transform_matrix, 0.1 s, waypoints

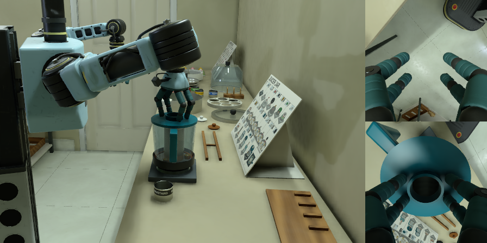R 383 -88 203, 0 0 -100, -50 86 0, 54, tips 19 -35 131, 19 35 131, -19 35 131, -19 -35 131. L 290 388 216, 0 0 -100, -89 -46 0, 48, tips 19 32 131, 19 -32 131, -19 -31 131, -19 31 131. Base. Camera 46 -1102 521, 32 90 -31, 94 -33 2
right matrix: -0.864 -0.504 0.001 0.383 -0.504 0.864 -0.001 -0.088 -0.001 -0.002 -1.000 0.203; gripper: 0.054; thumb: 0.019 -0.035 0.131; index: 0.019 0.035 0.131; middle: -0.019 0.035 0.131; ring: -0.019 -0.035 0.131
left matrix: 0.464 -0.886 0.003 0.290 -0.886 -0.464 0.000 0.388 0.002 -0.003 -1.000 0.216; gripper: 0.048; thumb: 0.019 0.032 0.131; index: 0.019 -0.032 0.131; middle: -0.019 -0.031 0.131; ring: -0.019 0.031 0.131
base: 0.000 0.000 0.000

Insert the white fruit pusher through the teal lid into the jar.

right matrix: -0.864 -0.504 0.001 0.382 -0.504 0.864 0.000 -0.090 -0.001 -0.001 -1.000 0.225; thumb: 0.018 -0.036 0.131
left matrix: 0.464 -0.886 0.003 0.313 -0.886 -0.464 0.000 0.400 0.001 -0.003 -1.000 0.211; gripper: 0.046; thumb: 0.018 0.031 0.131; index: 0.019 -0.031 0.131
base: 0.000 0.000 -0.001
